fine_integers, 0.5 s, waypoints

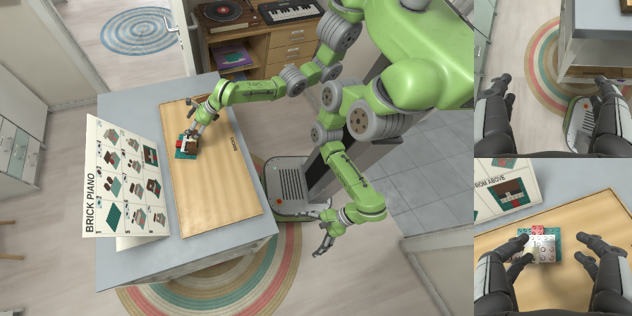R 620 -10 104, 62 -4 -78, -9 -100 -2, 74, tips 18 -45 147, 18 45 147, -18 45 147, -18 -43 146. L 167 421 -10, 52 16 -84, 27 -96 -2, 126, tips 18 74 147, 18 -74 147, -18 -74 147, -18 74 147. Base. Camera 451 547 835, -2 -48 -88, -100 4 1
62017,-1034,10428,29485,-1354,10333,7407,1842,-4509,14689,1842,4498,14667,-1842,4471,14665,-1842,-4301,14571,16658,42119,-982,-28955,-3985,-8634,12610,1842,7400,14657,1842,-7407,14654,-1842,-7408,14654,-1842,7407,14654,0,0,0

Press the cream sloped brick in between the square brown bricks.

62018,-1135,9045,29332,-1223,10182,7302,1842,-4433,14670,1842,4488,14675,-1842,4429,14694,-1842,-4778,14755,16801,42136,-1009,-28953,-3983,-8612,12610,1842,7402,14657,1842,-7408,14653,-1842,-7409,14653,-1842,7410,14653,-24,-10,-2
